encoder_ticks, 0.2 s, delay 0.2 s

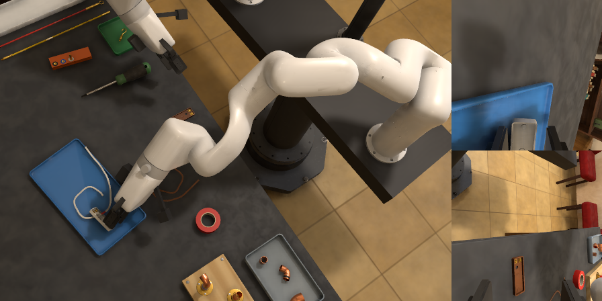R joints 58 23 -64 118 64 89 147, 491 -159 120, -21 73 -65, 9 68 73, 60. L joints 54 71 -51 73 27 13 127, 821 73 42, 76 15 -63, 61 17 78, 34. Camera 926 374 1247, -32 -21 -92, -78 61 13
2706,2313,1320,3389,2772,3060,3722,60,2667,2856,1467,2874,2351,2195,3498,34

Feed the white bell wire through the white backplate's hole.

2707,2312,1320,3389,2772,3060,3722,60,2696,2826,1460,2921,2351,2188,3491,34
